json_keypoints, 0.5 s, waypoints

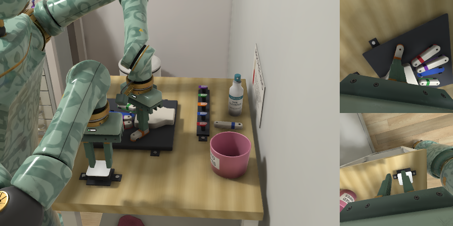R 421 -198 103, 1 1 -100, -100 0 -1, 27. L 486 24 42, 1 1 -100, -79 62 0, 0. Base. Camera 638 -902 725, -7 82 -57, 100 7 -2
{"right": {"points": [420.6, -198.8, 222.7, 445.0, -197.9, 102.9, 398.0, -197.8, 102.5]}, "left": {"points": [485.2, 23.6, 162.1, 478.5, 30.7, 42.1, 494.2, 18.3, 42.2]}, "base": [0.0, 0.0, 0.000]}

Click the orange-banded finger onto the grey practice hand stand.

{"right": {"points": [423.0, -199.3, 222.1, 447.1, -198.3, 102.3, 400.1, -198.2, 102.0]}, "left": {"points": [493.3, 24.3, 189.2, 485.6, 32.8, 69.4, 501.0, 20.0, 69.1]}, "base": [0.0, -0.2, 0.000]}
